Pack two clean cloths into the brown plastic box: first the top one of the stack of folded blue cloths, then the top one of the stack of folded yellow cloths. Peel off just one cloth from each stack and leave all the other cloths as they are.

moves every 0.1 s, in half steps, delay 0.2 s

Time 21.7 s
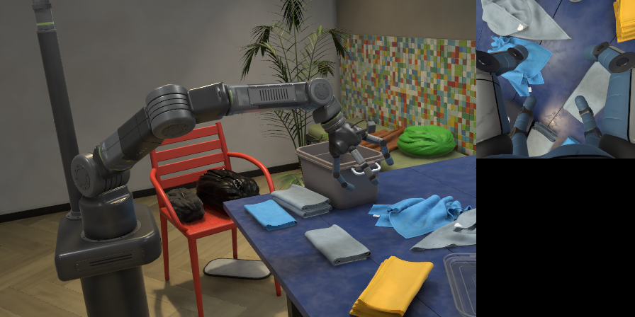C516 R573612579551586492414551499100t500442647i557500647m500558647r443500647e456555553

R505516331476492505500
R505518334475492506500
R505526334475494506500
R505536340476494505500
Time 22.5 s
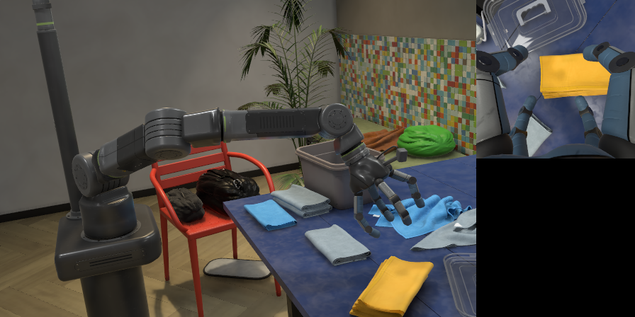C516 R576621524547584473412543479100t500442647i558500647m500558647r443500647e455565543

R501584452493498502500
R499574477
R498560490
R500538497
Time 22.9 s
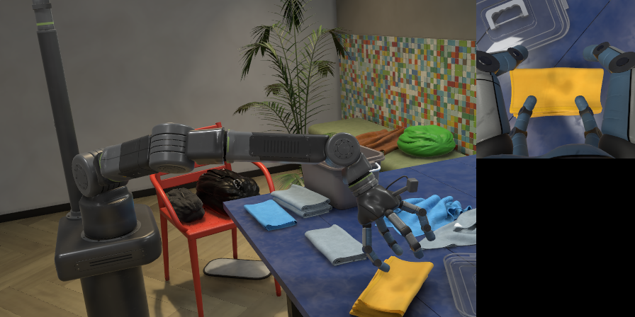C516 R576634511546583469412540475100t500442647i558500647m500558647r443500647e457573541

hold
hold
hold
hold
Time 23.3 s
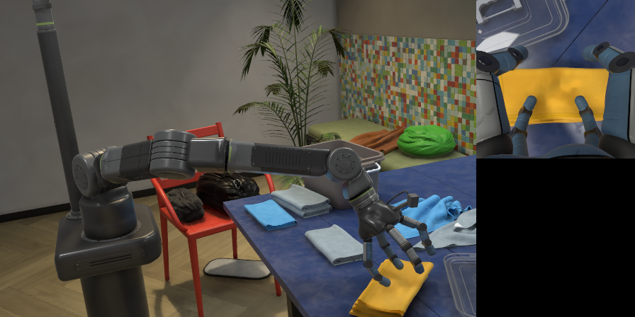C516 R576641510546583469412539474100t500442647i558500647m500558647r443500647e457577540

R500502500
R500506500
R500512500
R500514500
R500516500
R500514500
